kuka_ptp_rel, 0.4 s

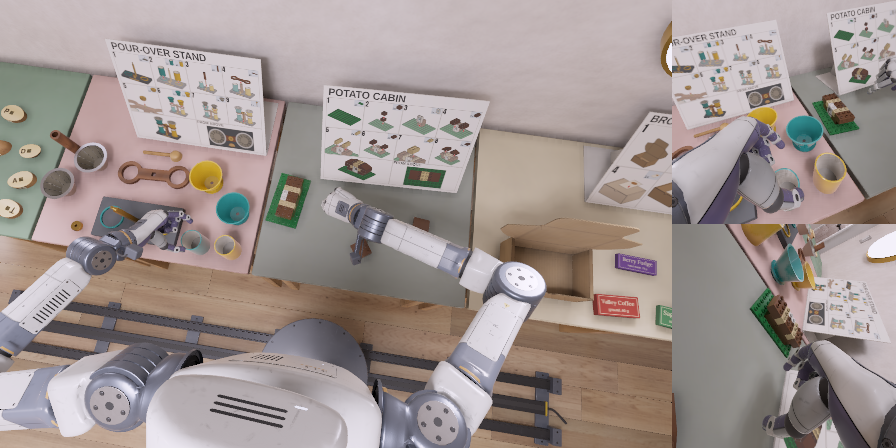R joints 60 36 -93 101 35 -36 -3, 534 -35 868, 44 -8 -90, 19 98 1, 46, tips 15 5 124, 16 88 125, 6 44 74, -10 40 66, -21 40 59. L joints -67 70 39 123 88 -27 15, 371 352 952, 0 -49 -87, -100 1 0, 39, tips 15 -10 124, 15 -85 125, 6 -43 74, -10 -40 66, -22 -39 59. Torso joints 783. Base. Camera 198 -68 1904, 26 4 -96, 15 -99 0

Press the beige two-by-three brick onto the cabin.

R: PTP_REL {A1 -2.77, A2 15.26, A3 -0.04, A4 8.47, A5 -1.34, A6 5.06, A7 -1.75}
L: PTP_REL {A1 0.00, A2 -0.03, A3 0.01, A4 -0.02, A5 0.06, A6 -0.01, A7 -0.08}
L: GRIP(39.7)
